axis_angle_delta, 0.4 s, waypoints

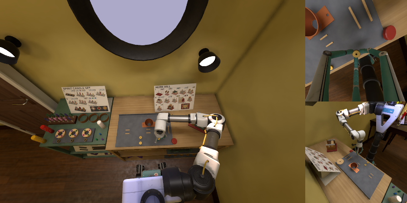R 358 -89 79, 1 0 -100, -90 -44 -1, 20, tips 0 -16 198, 15 9 199, -14 8 199. Base. Camera 46 -12 1186, 54 -4 -84, -8 -100 0

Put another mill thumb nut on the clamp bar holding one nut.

position: 1.6 -13.2 2.5; rotation: -0.01 0.01 1.00 36.0; gripper: 0.7; thumb: 0.0 1.8 -0.6; index: -2.3 -1.4 -1.0; middle: 2.5 -1.5 -1.2
base: 0.0 0.0 0.0
